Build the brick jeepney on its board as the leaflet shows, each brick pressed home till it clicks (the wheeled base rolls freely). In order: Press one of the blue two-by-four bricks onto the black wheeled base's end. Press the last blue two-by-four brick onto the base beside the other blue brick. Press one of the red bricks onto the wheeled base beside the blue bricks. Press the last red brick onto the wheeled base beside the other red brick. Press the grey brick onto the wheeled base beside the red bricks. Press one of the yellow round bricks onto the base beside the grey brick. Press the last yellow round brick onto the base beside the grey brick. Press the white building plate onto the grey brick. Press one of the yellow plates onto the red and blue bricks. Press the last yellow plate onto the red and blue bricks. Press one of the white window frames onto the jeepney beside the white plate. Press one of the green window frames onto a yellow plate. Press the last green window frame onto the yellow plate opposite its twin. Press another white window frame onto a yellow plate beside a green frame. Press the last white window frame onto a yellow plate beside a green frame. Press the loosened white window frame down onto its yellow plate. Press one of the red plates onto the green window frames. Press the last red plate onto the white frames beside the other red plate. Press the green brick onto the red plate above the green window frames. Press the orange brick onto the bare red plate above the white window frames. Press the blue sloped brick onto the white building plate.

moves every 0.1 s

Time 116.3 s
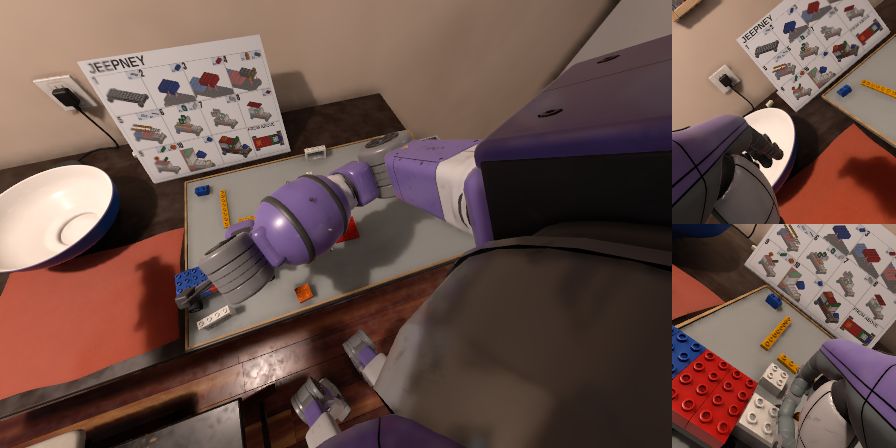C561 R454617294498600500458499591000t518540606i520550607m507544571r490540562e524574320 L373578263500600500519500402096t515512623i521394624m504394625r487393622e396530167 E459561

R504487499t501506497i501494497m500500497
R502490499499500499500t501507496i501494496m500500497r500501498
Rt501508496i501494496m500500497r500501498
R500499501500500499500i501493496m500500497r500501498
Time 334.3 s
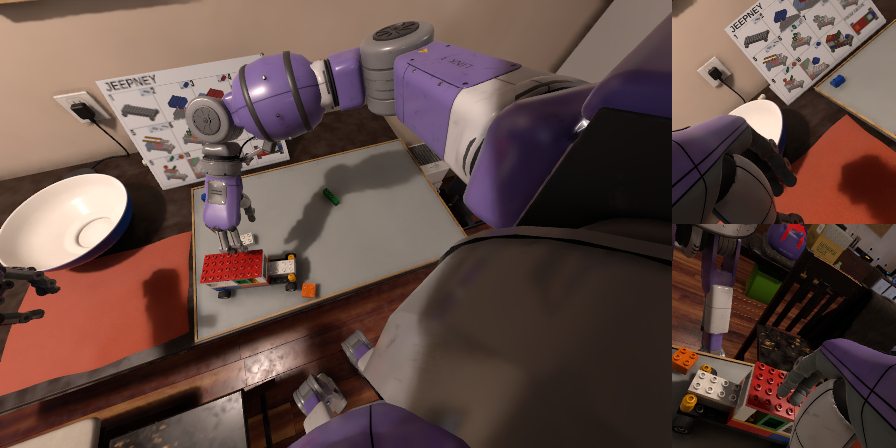C561 R453609307499600500483500402054t515514624i523583626m506582625r490540566e524544337 L370602267500600500519500402024t515473624i524433626m507434625r490460566e394540174 E459561

R536507537500516500500t500510500i500489500m500488500e547498506
R535507536500515499500t500504500m500493500e544498503
R535507536500516499500t500503499i500497499m500498499r500500499e542498501
R534508535500516500500t499500500i500497500m500498500r500499500e539498498
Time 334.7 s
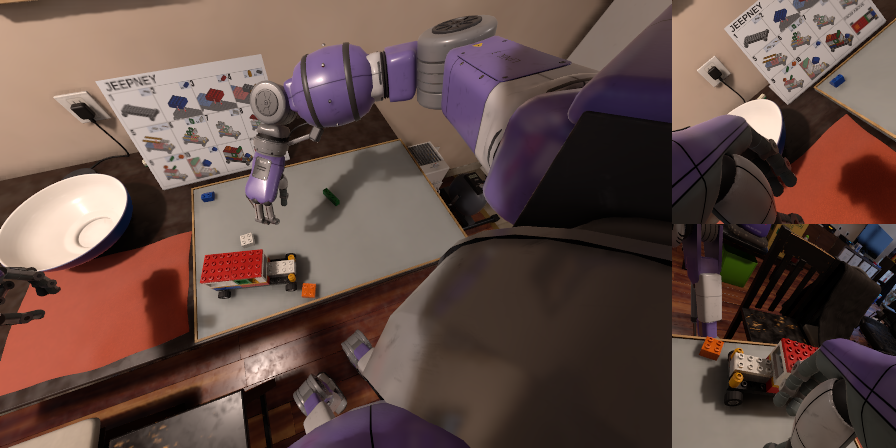C561 R468612323500600500460500409034t515523624i523572625m506572625r490540566e544543338 L371603267500600500519500402024t515473624i524433626m507434625r490460566e394540173 E459561

R534509536500515500500t500501500i500498500m500499500r500500501e536497496
R534511536500515500500t501506499i500495499m500496499r500500499
R535513535500516500500t500502500i500498500m500498500r500501500
R533514535500515500500t500503500i500498500
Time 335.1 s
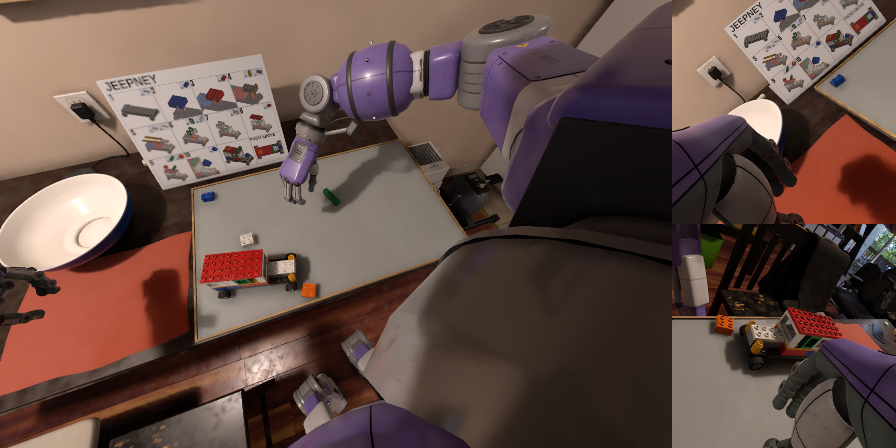C561 R483616338500600500440500420027t515527624i523568625m506569625r490540565e559542336 L370603267500600500519500402024t515473624i524433626m507434625r490460566e394540173 E459561

R532517533500514499500t500508498i500496499m500496499r500500498
R527519528500512499500t500501500i500499500m500499500r500499500
R521520522501510500500t500497501i500501501r500500501
R513520514501506500500e502504498
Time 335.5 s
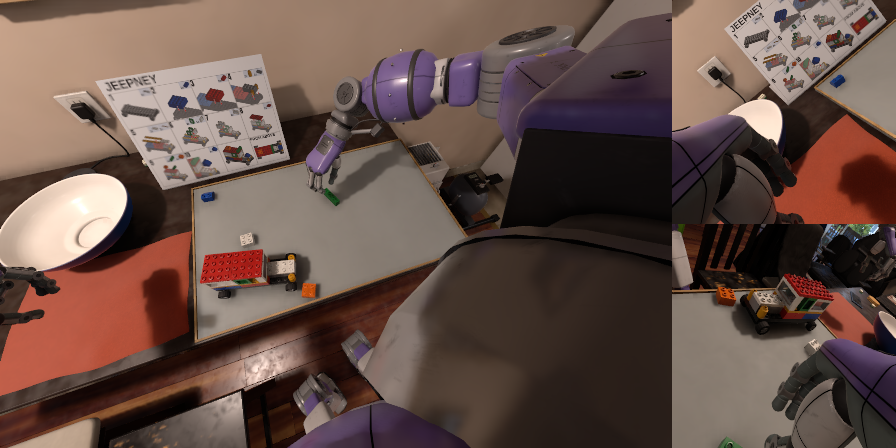C561 R494624350500600500426500433024t515528624i523567625m506567625r490540565e565544333 L370602267500600500519500402024t515473624i524433626m507434625r490460566e394540174 E459561

R507518508500504500500e497504500
R503510503
R501504500
hold
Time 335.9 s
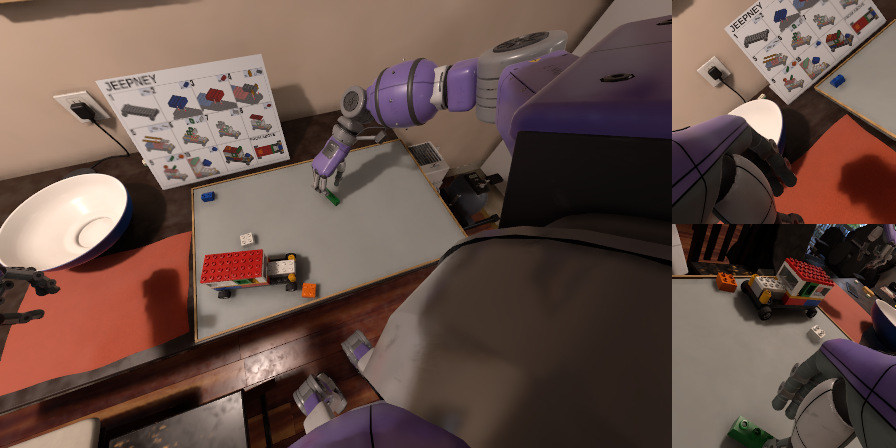C561 R496629352500600500424500435027t515526625i523568626m506568625r490541566e564546333 L370602267500600500519500402024t515473624i524433626m507434625r490460566e394540174 E459561

R500500500
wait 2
R500502500
R500510500
R500519499
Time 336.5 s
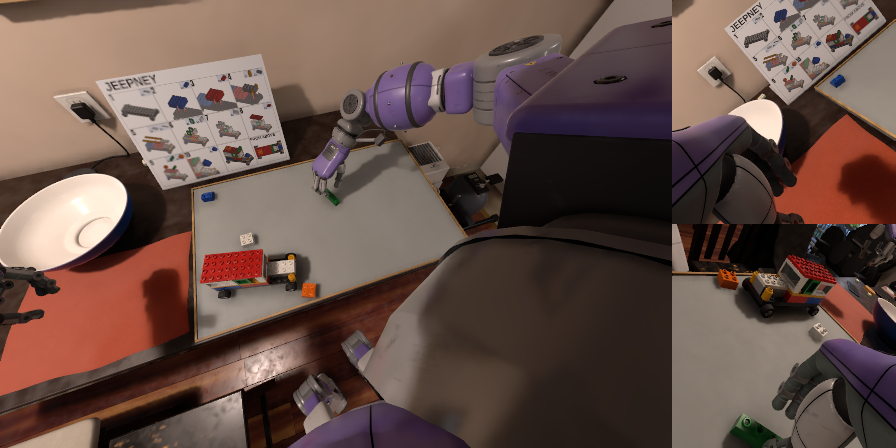C561 R497633352500600500424500435027t515526625i523568626m506568625r490541566e563548333 L370602267500600500519500402024t515473624i524433626m507434625r490460566e394540174 E459561

R500520500
R500515500500501500500
R500510500
R500508500
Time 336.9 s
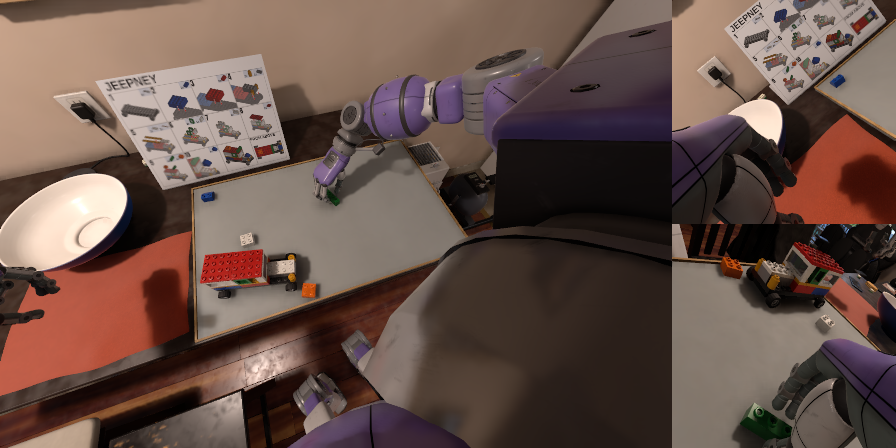C561 R497638352500600500423500436027t515526625i523568626m506568625r490541566e561550333 L370602267500600500519500402024t515473624i524433626m507434625r490460566e394540174 E459561

hold
R500501500
hold
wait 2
Rt500506500i500493500m500496501
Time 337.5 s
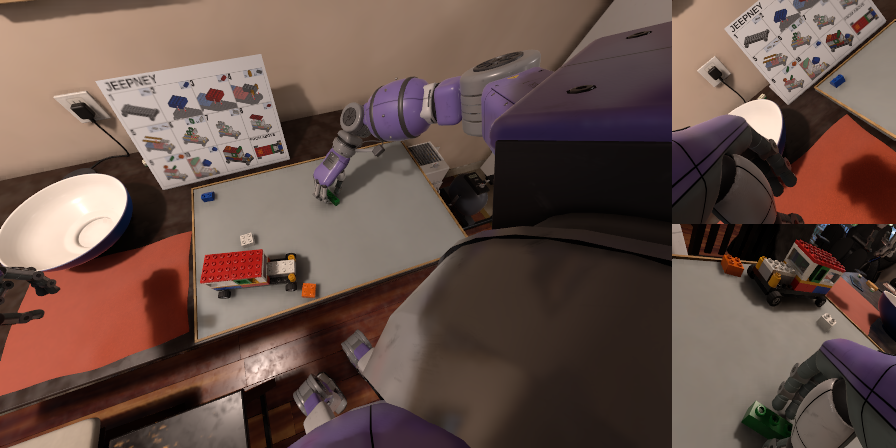C561 R497639352500600500423500436027t515526625i523568626m506568625r490541566e561551333 L370602267500600500519500402024t515473624i524433626m507434625r490460566e394540174 E459561

hold
Rt500506500i500493499m500495500
Rt500505500i500493500m500494500
Rt500505500i500494500m500494500
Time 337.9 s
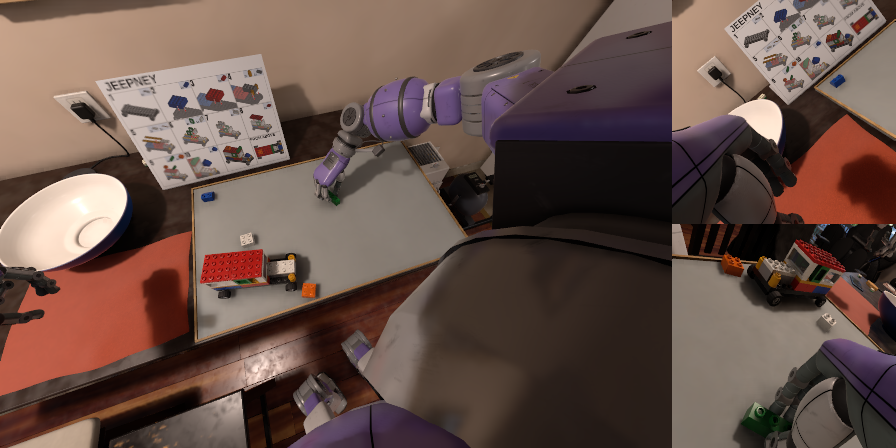C561 R497639352500600500423500436013t515532625i524560626m506561626r490541566e561551333 L370602267500600500519500402024t515473624i524433626m507434625r490460566e394540174 E459561

Rt500500499i500500499m500494500
Rt500505498i500496498m500498498r500500499
Rt501511496i499494498m500497497r500500497
Rt501517495i499492498m500495497
